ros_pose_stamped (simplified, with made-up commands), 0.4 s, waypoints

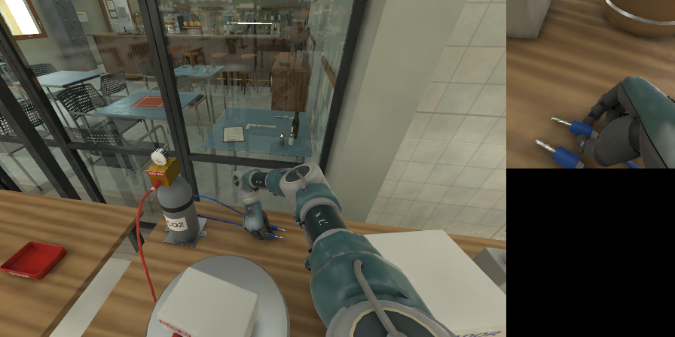R 431 -450 15, -35 -34 -87, -56 82 -10, 2, tips 15 35 124, 17 60 125, 6 44 72, -10 40 64, -21 39 57. Base. Head -44 36. Camera 117 -66 667, 58 -56 -59, -70 -72 0
pose: {position: {x: 0.4308, y: -0.4503, z: 0.0149}, orientation: {x: 0.271, y: -0.929, z: 0.120, w: 0.222}}
gripper: {position: 0.0022}
thumb: {thumb_x: 0.0155, thumb_y: 0.0346, thumb_z: 0.1239}
index: {index_x: 0.0170, index_y: 0.0599, index_z: 0.1252}
middle: {middle_x: 0.0060, middle_y: 0.0436, middle_z: 0.0720}
ring: {ring_x: -0.0097, ring_y: 0.0400, ring_z: 0.0637}
little: {little_x: -0.0209, little_y: 0.0392, little_z: 0.0574}
base: {forward: 0.0000, left: 0.0000, turn_left: 0.000}
head: {pan: -0.770, tilt: 0.623}

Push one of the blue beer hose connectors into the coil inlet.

pose: {position: {x: 0.4375, y: -0.4426, z: 0.0428}, orientation: {x: 0.271, y: -0.929, z: 0.121, w: 0.222}}
gripper: {position: 0.0000}
thumb: {thumb_x: 0.0169, thumb_y: 0.0506, thumb_z: 0.1189}
index: {index_x: 0.0187, index_y: 0.0447, index_z: 0.1200}
middle: {middle_x: 0.0061, middle_y: 0.0437, middle_z: 0.0674}
ring: {ring_x: -0.0097, ring_y: 0.0400, ring_z: 0.0590}
little: {little_x: -0.0199, little_y: 0.0392, little_z: 0.0544}
base: {forward: 0.0000, left: -0.0001, turn_left: 0.000}
